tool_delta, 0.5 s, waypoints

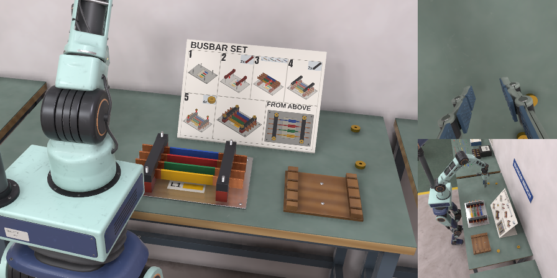R -316 762 1331, 1 100 -1, -100 1 3, 44. Base. Camera 860, 2 55 84, 100 -3 0

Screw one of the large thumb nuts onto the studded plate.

R426574521499499495500 B500500500
